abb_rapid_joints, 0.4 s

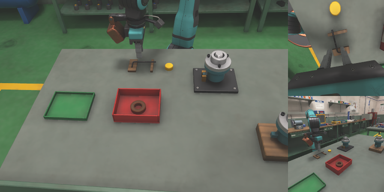R joints 22 -22 123 0 79 64, 399 -136 62, 0 0 -100, 100 7 0, 29. Camera 1178 55 662, -67 -16 -73, -16 98 -7
MoveAbsJ [21.8,-22.2,123.3,-0.1,79.0,64.2], vmax, fine, tool0;
g_MoveTo 29.1;

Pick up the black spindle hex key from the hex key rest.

MoveAbsJ [21.4,-21.8,126.6,-0.1,75.3,64.6], vmax, fine, tool0;
g_MoveTo 23.2;
